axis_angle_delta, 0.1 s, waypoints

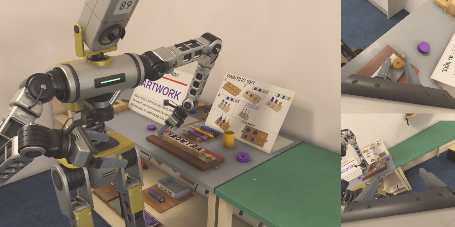R 388 -172 1141, 10 92 -38, 97 -18 -18, 110. L -126 412 848, -59 -33 -74, -49 87 0, 38. Base. Camera 1124 -607 1579, -70 61 -37, 65 76 0

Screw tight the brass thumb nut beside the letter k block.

right position: 0.0 -0.1 0.0
left position: 0.0 0.0 0.0; rotation: -0.01 0.30 0.95 0.5
base: 0.1 0.0 0.0
